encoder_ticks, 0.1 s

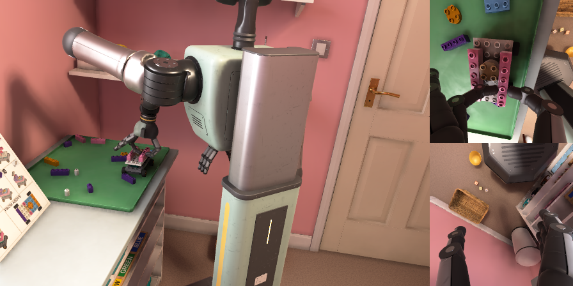R joints -14 2 -14 128 -3 -115 -73, 348 -158 8, 0 0 -100, 0 100 0, 126, tips 0 -75 145, 23 74 147, 0 74 147, -23 74 147. L joints 101 28 -120 122 -69 -9 -128, 421 153 77, 8 9 -99, -63 -77 -12, 13, tips 0 18 129, 23 -102 129, 0 -12 131, -23 -103 129. Torso joints 670. Base. Camera -818 647 716, 76 -51 -39, -52 -85 9
1893,2070,1892,3509,2011,743,1214,126,0,-75,145,23,74,147,0,74,147,-23,74,147,3201,2370,685,3442,1259,1947,590,13,0,18,129,23,-102,129,0,-12,131,-23,-103,129,670,0,0,2048

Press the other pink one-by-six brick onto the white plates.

1893,2070,1892,3509,2011,743,1214,126,0,-75,145,23,74,147,0,74,147,-23,74,147,3200,2369,685,3441,1259,1947,590,0,0,6,122,23,-98,133,0,4,119,-23,-98,133,670,0,0,2048
